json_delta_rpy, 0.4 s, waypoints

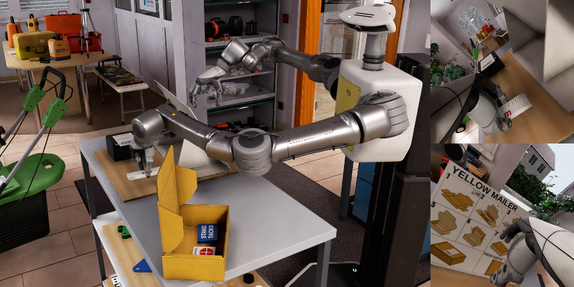R 575 -235 207, 7 1 -100, 99 14 7, 74, tips 11 6 134, 26 97 136, 7 96 135, -11 43 71. L 789 32 59, 1 -2 -100, -44 90 -2, 27, tips 14 -24 134, 26 -66 136, 7 -67 135, -11 -45 62. Base. Camera 572 1304 692, -2 -92 -39, -100 3 -2

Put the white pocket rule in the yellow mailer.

{"right": {"position": {"x": 0.3, "y": 0.0, "z": -0.3}, "thumb": {"thumb_x": 0.4, "thumb_y": -0.3, "thumb_z": 0.0}, "index": {"index_x": 0.0, "index_y": 0.2, "index_z": 0.0}, "middle": {"middle_x": 0.0, "middle_y": -0.2, "middle_z": 0.0}, "ring": {"ring_x": 0.0, "ring_y": 0.5, "ring_z": -0.2}}, "left": {"position": {"x": -4.8, "y": 7.1, "z": 9.8}, "rotation": {"roll": 0.3, "pitch": 0.2, "yaw": 0.5}, "grip": 0.11, "thumb": {"thumb_x": 1.7, "thumb_y": -22.4, "thumb_z": -5.9}, "index": {"index_x": -2.3, "index_y": 10.4, "index_z": -3.4}, "middle": {"middle_x": -1.1, "middle_y": 9.6, "middle_z": -4.1}, "ring": {"ring_x": 0.0, "ring_y": -1.4, "ring_z": -1.0}}, "base": {"forward": -0.2, "left": 0.1, "turn_left": 0.0}}
